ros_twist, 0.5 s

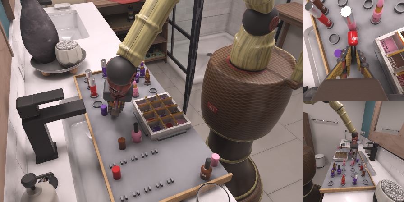R 627 -87 46, -7 -48 -88, -88 45 -17, 15. Base. Camera 874 585 648, -40 -67 -63, -86 52 0

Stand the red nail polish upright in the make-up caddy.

twist: {linear: {x: -0.027, y: 0.028, z: 0.110}, angular: {x: 0.35, y: -0.14, z: 0.02}}
gripper: {position: 0.009}
cmd_vel: {linear: {x: 0.000, y: 0.000}, angular: {z: 0.000}}
